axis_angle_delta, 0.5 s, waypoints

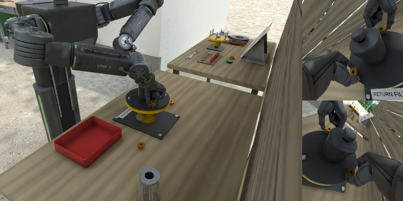R 567 -55 139, 0 -3 -100, 30 95 -2, 11, tips 12 24 104, 14 57 105, 5 37 54, -8 34 49, -18 34 44. L 450 60 139, -1 -1 -100, -91 -42 1, 11, tips 12 -24 104, 13 -57 105, 5 -37 54, -8 -33 49, -18 -34 44. Base. Camera 906 -682 572, -42 75 -51, 86 51 4

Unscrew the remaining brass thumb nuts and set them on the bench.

right position: -0.1 0.0 -0.1; rotation: 0.09 0.04 0.99 13.0; gripper: 1.1; thumb: 0.0 -0.1 0.0; index: 0.0 0.1 0.0; middle: 0.0 0.0 0.0; ring: 0.0 0.0 0.0; little: 0.0 0.0 0.0
left position: 0.1 0.0 0.1; rotation: 0.07 -0.02 1.00 12.8; gripper: 1.1; thumb: 0.0 0.1 0.0; index: 0.0 -0.1 0.0; middle: 0.0 0.0 -0.1; ring: -0.1 0.0 0.0; little: 0.0 0.0 0.0
base: 0.0 0.0 0.0
